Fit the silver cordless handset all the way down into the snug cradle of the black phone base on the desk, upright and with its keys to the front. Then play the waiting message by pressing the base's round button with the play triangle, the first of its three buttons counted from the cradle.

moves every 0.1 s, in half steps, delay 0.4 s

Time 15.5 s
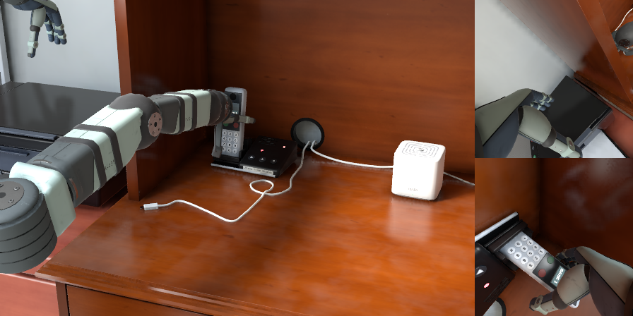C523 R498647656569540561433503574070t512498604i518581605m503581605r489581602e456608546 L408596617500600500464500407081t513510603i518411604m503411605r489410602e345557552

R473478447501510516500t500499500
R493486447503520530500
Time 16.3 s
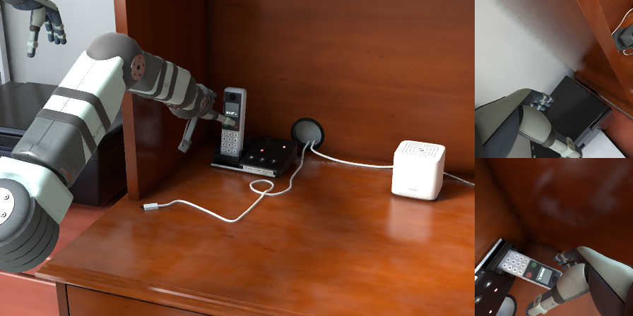C523 R490640639565559549452482586081t513491604i518587605m503588605r489588602e453581536 L408596617500600500464500407081t513510603i518411604m503411605r489410602e345557552

R521494476506536555500
R521494476505534554500
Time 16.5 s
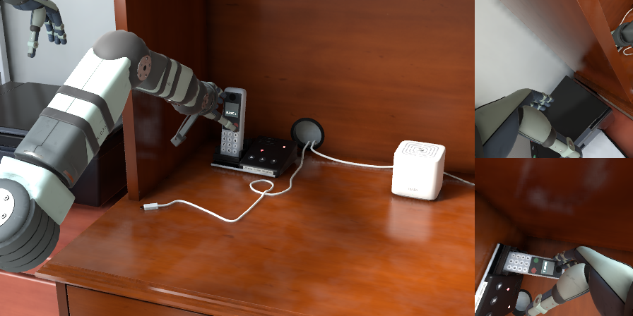C523 R492641636557571542469471591081t513491604i518587605m503588605r489588602e456580534 L408596617500600500464500407081t513510603i518411604m503411605r489410602e345557552

R520494477505532549500
R517496478505530544500
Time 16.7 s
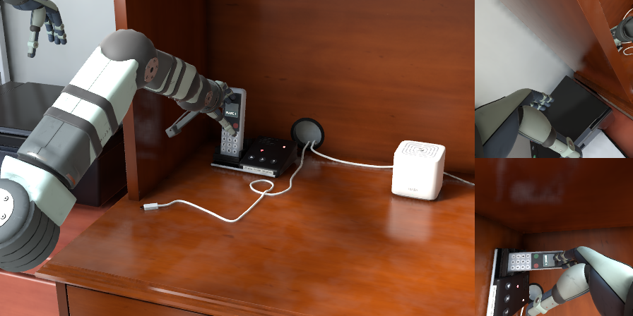C523 R494640634546581536489465593081t513491604i518587605m503588605r489588602e459579531 L408596617500600500464500407081t513510603i518411604m503411605r489410602e345557552

R513498482505524534500
R507496488503514522500
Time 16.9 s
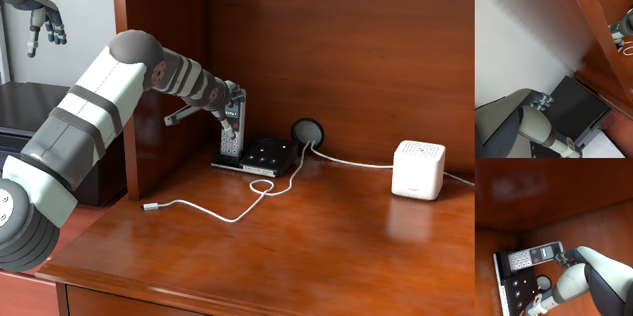C523 R496640631533589532510463592081t513491604i518587605m503588605r489588602e462579529 L408596617500600500464500407081t513510603i518411604m503411605r489410602e345557552

R502498494502506511500
R498498499
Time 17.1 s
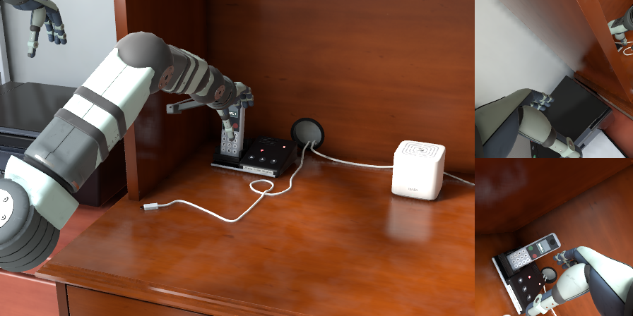C523 R498640629521593531527464589081t513491604i518587605m503588605r489588602e465579527 L408596617500600500464500407081t513510603i518411604m503411605r489410602e345557552

hold
hold
